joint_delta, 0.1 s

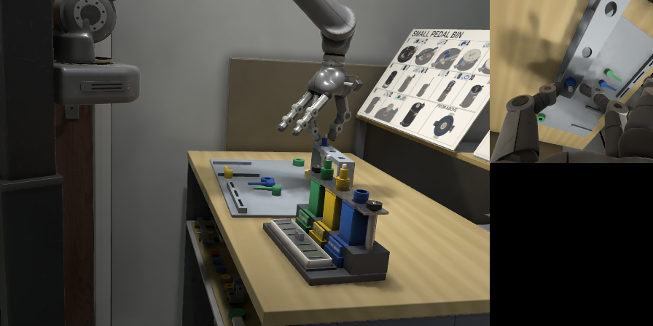R joints 12 46 -17 87 -1 59 138, 621 -248 989, -3 0 -100, -99 13 3, 29, tips 0 -28 176, 30 125 157, 0 25 178, -30 125 157. Torso joints 866. Base. Camera -450 -1146 1234, 64 73 -24, 76 -65 6

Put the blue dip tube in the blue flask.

R501506502503506488503501t500500500i500500500m500500500r500500500 B500500500
